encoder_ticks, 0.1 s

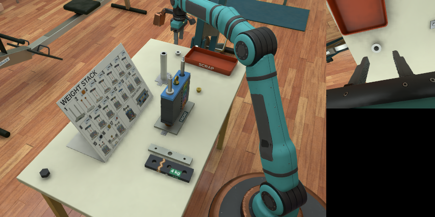R joints -6 30 69 0 81 -36, 946 94 112, -1 1 -100, -67 75 1, 52. Base. Camera -282 630 914, 67 -24 -71, -34 -94 0
1980,2392,2828,2053,2973,1641,52,0,0,2048

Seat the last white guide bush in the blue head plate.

1985,2413,2847,2047,2931,1653,52,0,0,2048
